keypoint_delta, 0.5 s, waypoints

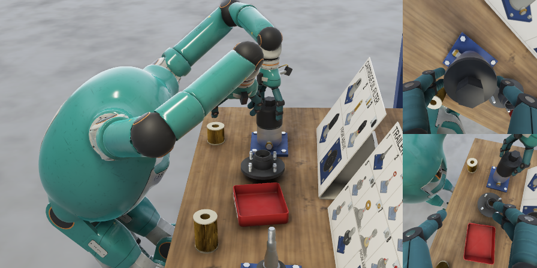R 57 620 1321, -12 83 54, 97 0 23, 85, tips 0 -52 145, 12 50 147, -12 50 147. L 180 742 1577, 0 100 0, 45 0 -89, 90, tips 0 54 145, 12 -53 147, -12 -53 146. Base. Camera 870, -2 46 89, 100 5 0

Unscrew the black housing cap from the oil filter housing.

R500500500496501500505501502t500500500i500500500m500500500 L499501500380500509623500491t500500500i500500500m500500500 B501500500
